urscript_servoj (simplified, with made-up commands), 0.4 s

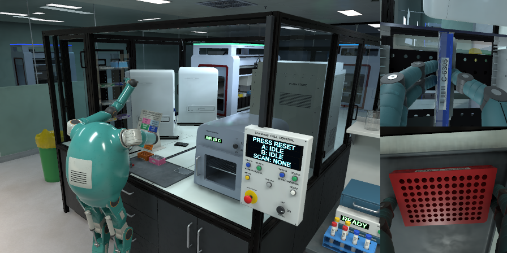R joints 80 13 -77 84 70 -85 15, 389 87 22, 4 -1 -100, 33 94 1, 126, tips 0 -74 146, 12 73 147, -12 74 147. L joints 106 8 6 47 -56 -87 40, 675 246 650, 65 76 -11, -4 -11 -99, 11, tips 0 14 145, 12 -14 147, -12 -15 147. Torso joints 486. Base. Camera -1442 -1201 938, 90 35 -26, 37 -93 1
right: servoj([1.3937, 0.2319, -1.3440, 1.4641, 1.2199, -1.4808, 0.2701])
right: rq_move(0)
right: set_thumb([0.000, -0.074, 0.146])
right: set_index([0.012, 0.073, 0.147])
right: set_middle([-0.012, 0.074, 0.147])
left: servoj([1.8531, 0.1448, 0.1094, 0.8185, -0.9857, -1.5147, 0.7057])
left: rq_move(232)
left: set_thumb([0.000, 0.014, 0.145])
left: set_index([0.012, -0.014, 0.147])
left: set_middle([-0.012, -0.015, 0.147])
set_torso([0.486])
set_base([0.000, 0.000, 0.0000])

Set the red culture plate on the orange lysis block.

right: servoj([1.3926, 0.2334, -1.3437, 1.4623, 1.2198, -1.4790, 0.2671])
right: rq_move(12)
right: set_thumb([0.000, -0.069, 0.145])
right: set_index([0.012, 0.069, 0.147])
right: set_middle([-0.012, 0.069, 0.147])
left: servoj([1.8522, 0.1440, 0.1084, 0.8231, -0.9872, -1.5173, 0.7020])
left: rq_move(254)
left: set_thumb([0.000, -0.003, 0.137])
left: set_index([0.012, 0.002, 0.140])
left: set_middle([-0.012, 0.002, 0.140])
